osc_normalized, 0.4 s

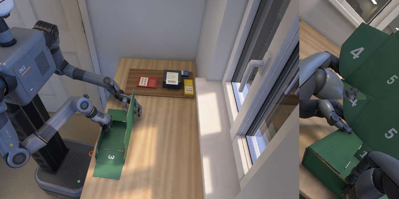R 403 3 878, -10 -3 -99, 97 23 -11, 0, tips 16 35 124, 24 49 125, 6 49 123, -13 46 120. L 516 112 902, 31 -93 -18, -95 -32 4, 35, tips 20 -37 122, 26 -77 125, 6 -98 125, -17 -99 121. Base. Camera 818 -641 1896, -16 65 -74, 97 24 0

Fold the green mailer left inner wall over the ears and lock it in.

[-0.030, 0.002, 0.116, 0.004, -0.008, 0.024, 0.95, -0.011, -0.112, 0.033, 0.007, 0.067, 0.026, 0.000, 0.023, 0.007, 0.000, 0.034, 0.006, 0.000, 0.000, 0.000, 0.000, 0.000, 0.000, 0.24, 0.000, 0.000, 0.000, 0.000, 0.000, 0.000, 0.000, 0.000, 0.000, 0.000, 0.000, 0.000, 0.000, 0.000, 0.000]
